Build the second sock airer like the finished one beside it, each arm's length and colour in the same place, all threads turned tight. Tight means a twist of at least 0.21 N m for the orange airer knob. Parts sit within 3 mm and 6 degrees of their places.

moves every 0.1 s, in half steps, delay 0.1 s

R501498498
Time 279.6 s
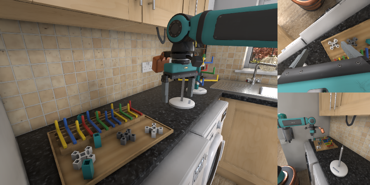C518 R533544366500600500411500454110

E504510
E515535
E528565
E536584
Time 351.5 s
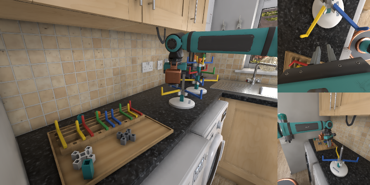C518 R542550426507598518593500464022

R355522399496576504500
R357520399495576503500
R356520400495576504500
R357518400497578503500
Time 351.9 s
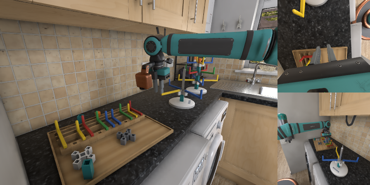C518 R519553411512598512571500430022

R356518398497578503500
R356518399498578503500
R354520399498578504500
R355520399499578504500
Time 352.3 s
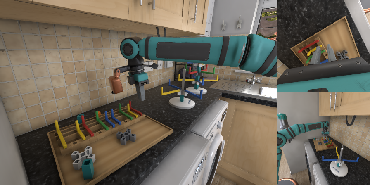C518 R497556395515599506537500407022

R354522399499576504500
R355522400499576504500
R356524401500576504500
R356522401500578504500
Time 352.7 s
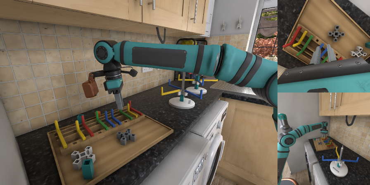C518 R473560380514599500496500400022

R355524399501576504500
R356522400501576504500
R361524404501574504500
R371526411502568504500
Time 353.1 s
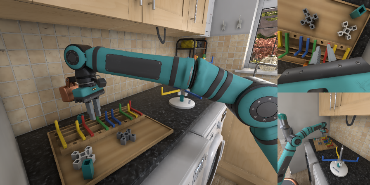C518 R451564365511599495457500410022

R390534424499558503500
R416544441500546503500
R443554460498532501500
R472562477
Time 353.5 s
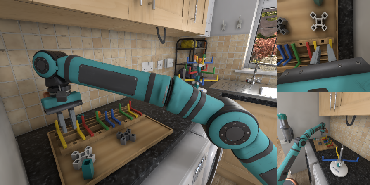C518 R432569352508599493429500429022

R488562489
R498550496
R501532498
hold
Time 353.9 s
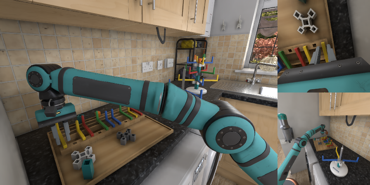C518 R428579349507599491424500435022

R503506500
hold
hold
hold
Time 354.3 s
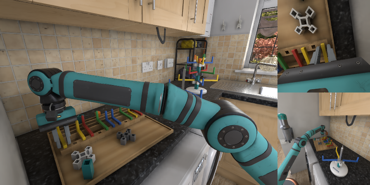C518 R428581349507599491424500435022

hold
hold
hold
R504494501
hold
hold
R504496498
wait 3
R503496500500500500493
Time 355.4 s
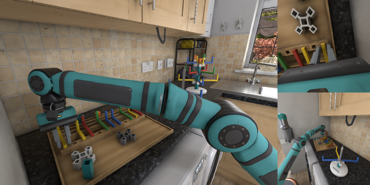C518 R428581350507599491424500435022

hold
R501496498
hold
R501498498502500501485
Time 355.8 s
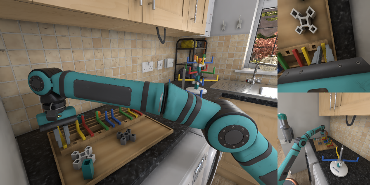C518 R428581350507599491424500435015

hold
R503496500
R503486500500500500500
R504472498
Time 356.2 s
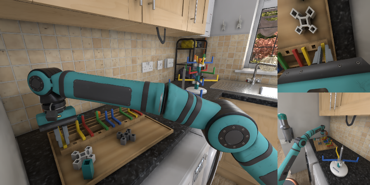C518 R428581350507599492424500435011

R506446500
R511426502500502500500
R530414515502508501500
R556414530505516504500
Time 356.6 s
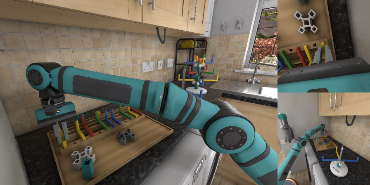C518 R428575350507599492424500435011

R591418547506526505500
R619424562508534506500
R638436573508540506500
R647448579508542503500
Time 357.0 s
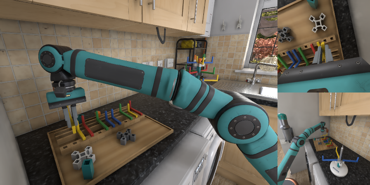C518 R439563356504600493417500444011

R651458583506544501500
R653466584504546500500
R655472585502546501500
R656476584502548501500
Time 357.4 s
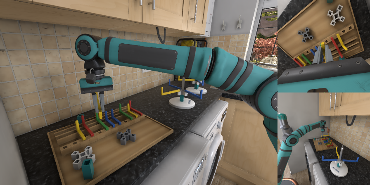C518 R461556368502600496406500465011

R656480585500546500500
R657480584500548498500
R656480585500546498500
R656480584502548498500
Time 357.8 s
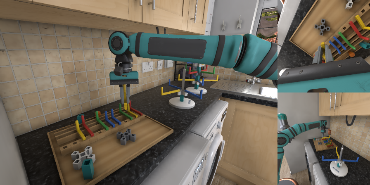C518 R485553382500600495401500490011

R655478584502548500500
R656478584502548500500
R655476584502548500500
R656476586502550498500
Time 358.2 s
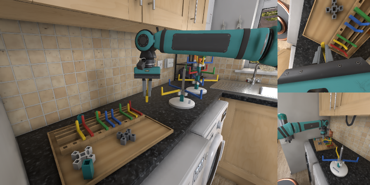C518 R508550395499600496401500516011

R653476586502550498500
R654476588501552498500
R654476589500550500500
R652476591500550500500
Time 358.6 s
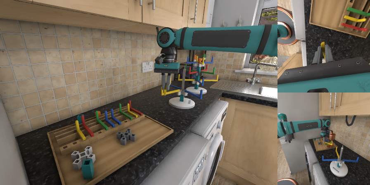C518 R532547408498600496409500542011

R651476593502546499500
R651480596502544499500
R649482599503540498500
R646484602503538497500
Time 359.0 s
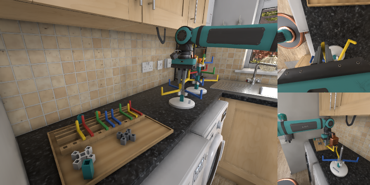C518 R555544422497600497423500564011

R640486605502538496500
R630490608501536496500
R607494608501536499500
R580500608500534500500
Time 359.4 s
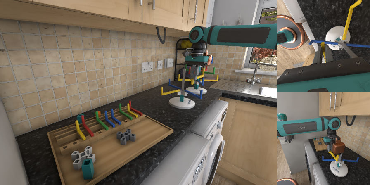C518 R577542438497600498438500578011

R539510603498534503500
R499520597496534507500
R465534584497532510500
R447548567496528512500
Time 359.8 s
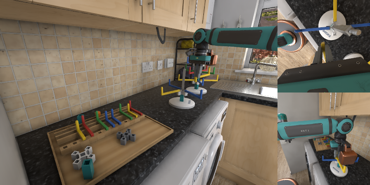C518 R586543454495600497453500588011

R453560544
R468564523498510506500
R484554509
R494540500
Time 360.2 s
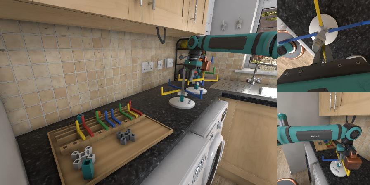C518 R579552463490599496464500593011

R498522499
hold
hold
hold
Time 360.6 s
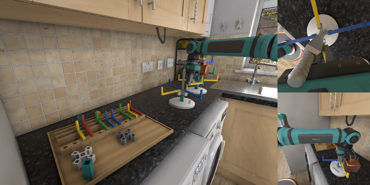C518 R578557464490599496465500594011

hold
hold
hold
R499498497
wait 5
R503502497502502501500
R503508497
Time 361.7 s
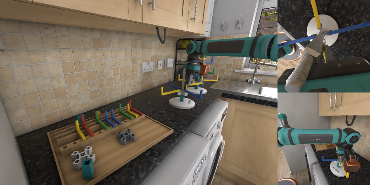C518 R577558464490599496465501594011

R503516497
R503524499
R501528498
R501528498
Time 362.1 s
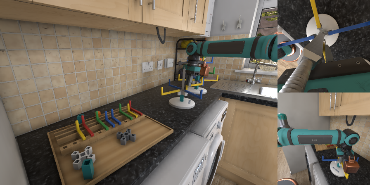C518 R578560464490599496466500594011

R501522498
R501518498
hold
hold
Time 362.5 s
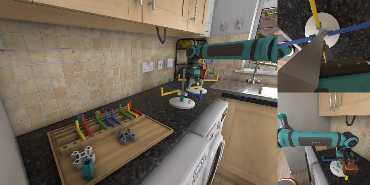C518 R578564464490599496466500594011

hold
hold
R501498498500500500511
hold
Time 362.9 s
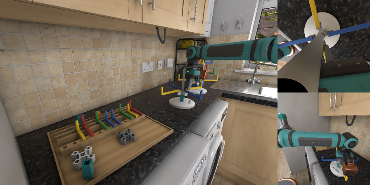C518 R578565464490599496466500594011

hold
hold
R501490498
R501478498
R504454495499498502500
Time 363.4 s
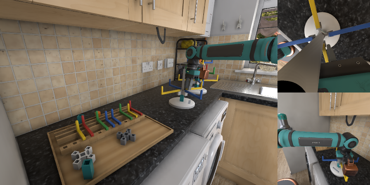C518 R578565464490599496466500594022

R510428489499494504500
R520406469498486506500
R530392443496474509500
R528396414496462509500
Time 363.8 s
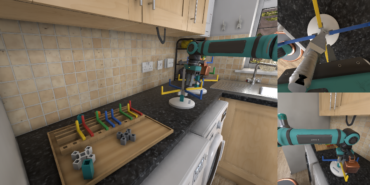C518 R579556463488599496463500593022

R513414394498452506500
R486440379500446500503
R455466367505440491500
R428486361511436488500
